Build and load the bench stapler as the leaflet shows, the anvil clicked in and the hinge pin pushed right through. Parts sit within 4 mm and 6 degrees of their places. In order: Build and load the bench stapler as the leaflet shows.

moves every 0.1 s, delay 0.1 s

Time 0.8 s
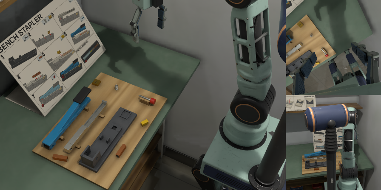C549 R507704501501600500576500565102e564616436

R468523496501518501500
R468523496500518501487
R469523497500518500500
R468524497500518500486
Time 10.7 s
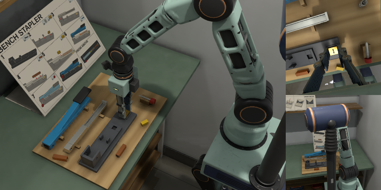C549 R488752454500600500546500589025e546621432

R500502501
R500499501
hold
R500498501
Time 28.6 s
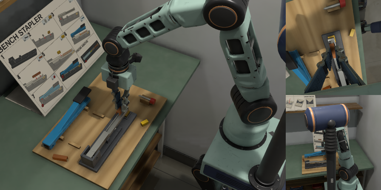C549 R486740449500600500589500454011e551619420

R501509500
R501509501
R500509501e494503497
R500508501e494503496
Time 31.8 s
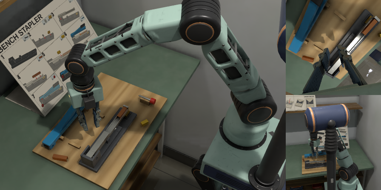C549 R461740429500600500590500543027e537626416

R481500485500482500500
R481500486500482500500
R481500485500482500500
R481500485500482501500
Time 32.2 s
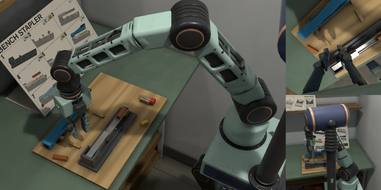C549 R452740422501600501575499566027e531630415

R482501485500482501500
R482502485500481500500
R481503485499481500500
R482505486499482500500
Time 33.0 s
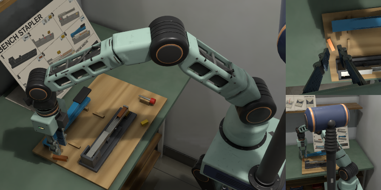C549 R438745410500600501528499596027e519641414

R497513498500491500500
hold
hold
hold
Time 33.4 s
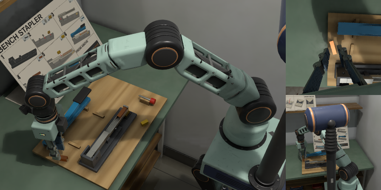C549 R437749409500600501517499598027e516644414

R500507500
R500514500
R500515500
R500510500
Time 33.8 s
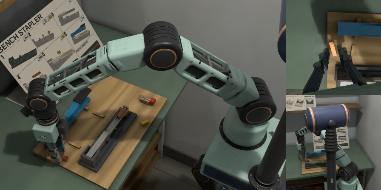C549 R437753409500600501518499598027e516645414

R500505500
hold
hold
R500499500500500500473
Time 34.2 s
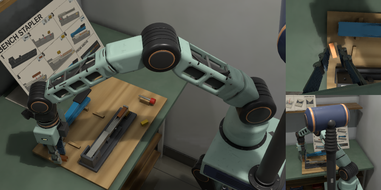C549 R437755409500600501518499598027e515646414

hold
R500500500
hold
hold
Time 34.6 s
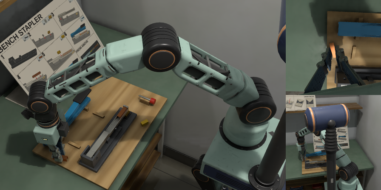C549 R437755409500600501518499598012e515646414

hold
hold
hold
R500491500500503500500
R501482500500507500500
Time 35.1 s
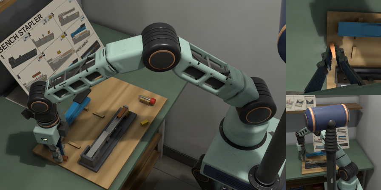C549 R437755409500600501518499598012e515646414

R502478501500513501500
R504480503500517500500
R507481504499518500500
R509483506500518500500
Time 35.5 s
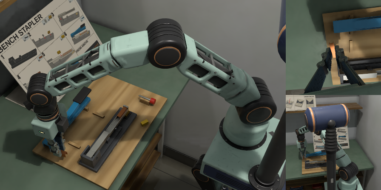C549 R438747410500600501535499594012e518642413

R512485508500518500500
R514488509500518499500
R516491510500519499500
R517493511500519500500
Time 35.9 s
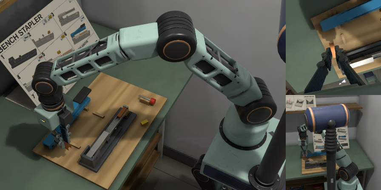C549 R443740413500600500559500581012e524636413

R517495511500518500500
R517496512500518500500
R517498511500518499500
R518499511500518499500
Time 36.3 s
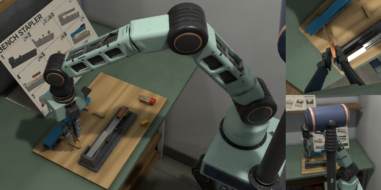C549 R450738418499600500580501561012e530631414

R518500512500518500500
R517499512500518500500
R517500511500518499500
R517500511500519499500
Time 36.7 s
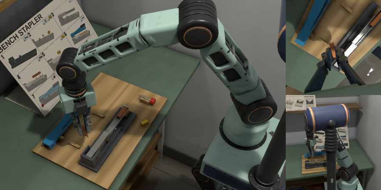C549 R458737423499600500593501536012e536627414

R518500512500519500500
R518500512500518500500
R518500511500518500500
R517500511500518499500
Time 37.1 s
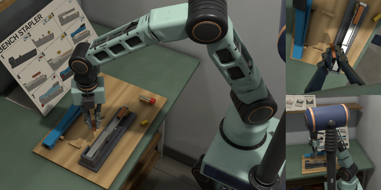C549 R466737429499600500600501509012e541624415

R518500511500518499500
R517500512501518500500
R518500511501518500500
R517501511500518500500
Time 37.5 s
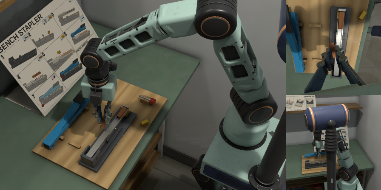C549 R473738434500600500598500481012e546621416

R516505510500518500500
R513508509500515499500
R507506504500509499500
hold
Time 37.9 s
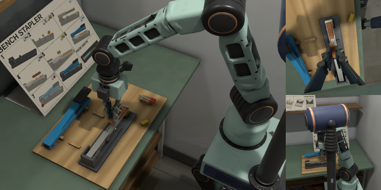C549 R480739438500600500590500456012e549620416

R500500500
hold
hold
R500503500
R499507500500500501500
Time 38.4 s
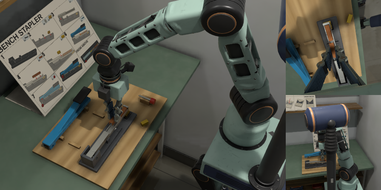C549 R480740438500600500589500454012e549620416

R500509501
R501509501e494503496
R501509501
R500508501
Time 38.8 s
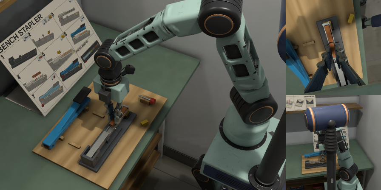C549 R480743439499600500589500454012e547621416

R500505501
hold
hold
R500501500500500500510
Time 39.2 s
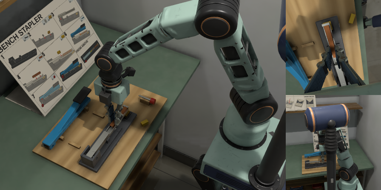C549 R480746439499600500589501454012e545621415

hold
hold
hold
hold
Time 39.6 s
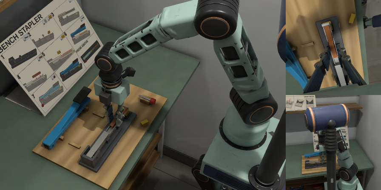C549 R480746439499600500589501454022e545621415

hold
R504491501500503500505
R509484502500506500500
R520487504500510500500
R529494507500514500500
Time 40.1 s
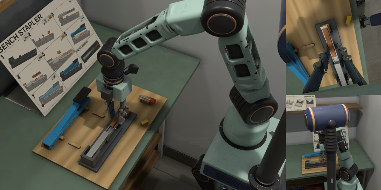C549 R483742440499600500586501448027e549620416

R533499509500516500500
R534501509500517499500
R533506508500517499500
R531511508500516499500
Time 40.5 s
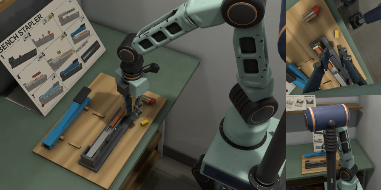C549 R498742444499600500570501429027e560616419

R522518506500514499500
R512521504500511500500
R505514502500507500500
hold
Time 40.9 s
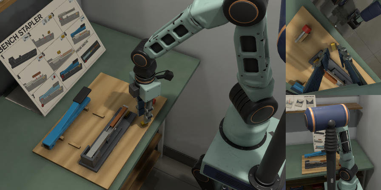C549 R506749446499600500555500417027e561615420

R500500500
hold
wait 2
R500507499
R499514499500501500500
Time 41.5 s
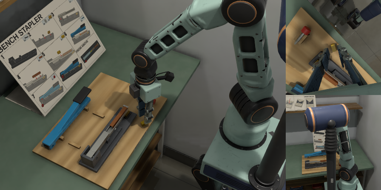C549 R506749446499600500555500416027e560616420

R499515500
R500511500
hold
hold
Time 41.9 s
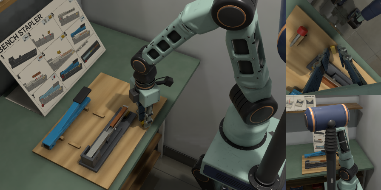C549 R506755446499600500554500416027e555617418

R500500500
R500501500501500500473
hold
hold
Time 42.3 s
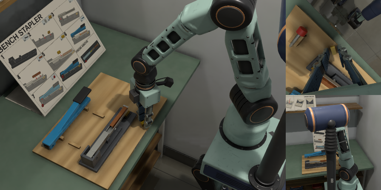C549 R506756446499600500554501416024e554617418

hold
hold
hold
hold
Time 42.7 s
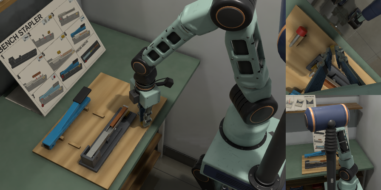C549 R506756446499600501554501416011e554618418

hold
R500487500500498500500
R497474498499494500500
R489465494499489499500
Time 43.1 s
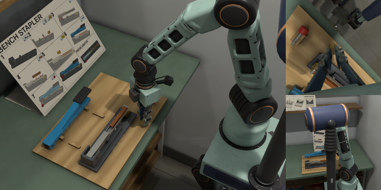C549 R506752446499600500556501417011e557617419

R478464489500485499500
R467472483500482499500
R458484479500481500500
R453494477500482500500
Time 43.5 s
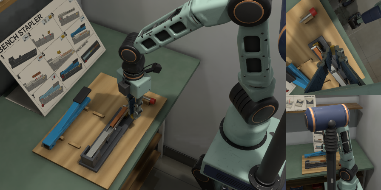C549 R495738440500600500574500432011e563615419

R456500478500483500500
R465506483499486501500
R476509489499490501500
R487506494499494501500
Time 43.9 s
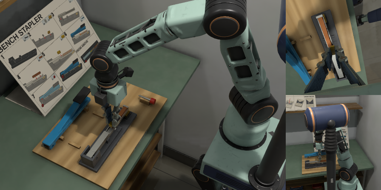C549 R478739431501600500587500451011e549620414

R496502498500498501500
hold
hold
R500502500
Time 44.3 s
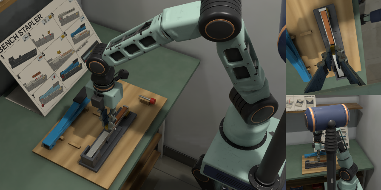C549 R476740430500600500589500454011e547621413

R500505500
R501507500
R501507500
R500506500500500501500
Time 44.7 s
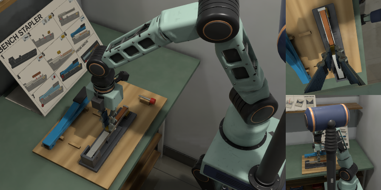C549 R476742430500600500589500454011e546622413

R499506500
R500507500
R500506500
R500504500
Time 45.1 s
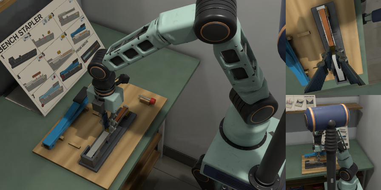C549 R476745430499600500589501454011e544622413

hold
hold
hold
R500500500500500500510
hold
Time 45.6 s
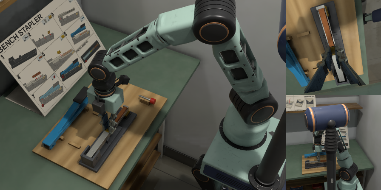C549 R476746430499600500589501454011e544623412

hold
hold
hold
hold
R496489501
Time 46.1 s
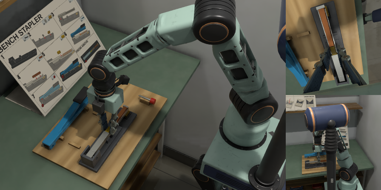C549 R476746430499600500589501454022e544623412

R489480503500500500509
R473483506
R458492510500500499515
R450498511
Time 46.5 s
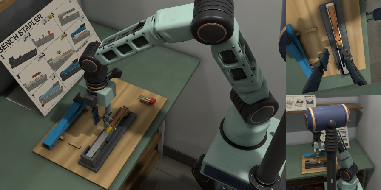C549 R468739432499600500589501454034e542623413

R450499511500500500509
R450500511
R450501511
R459506509
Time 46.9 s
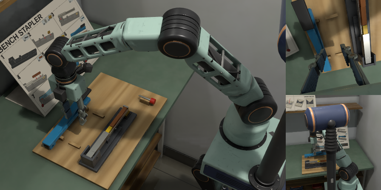C549 R446739437501600500589499454046e525635413

R470509507
R485507503
hold
R500499500
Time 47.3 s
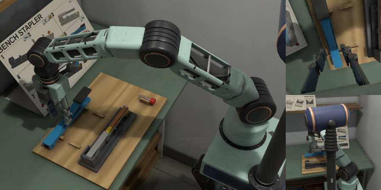C549 R435742439501600500589499454046e515645416

hold
R500502500
R500508500
R499515500
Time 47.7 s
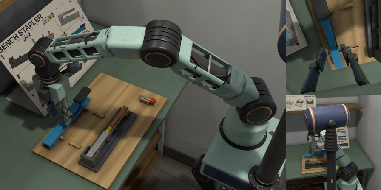C549 R435742439500600500589500454046e515645416

R499520501
R500521501
R500516500
R500511500
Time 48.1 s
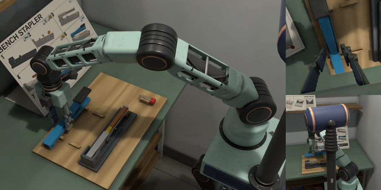C549 R435751439500600500589500454046e513648416

R500506500
hold
hold
R500499500500500501460
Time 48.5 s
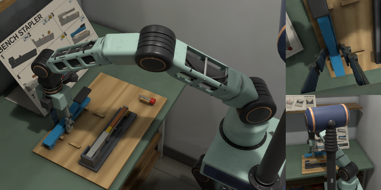C549 R435753439500600500589500454046e512649416

R500500500500500500460
R500500499500500500460
R500500500500500500465
hold
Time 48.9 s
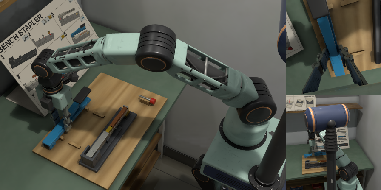C549 R435753439499600500589501454032e512648416

hold
hold
hold
R500489500
R502477499
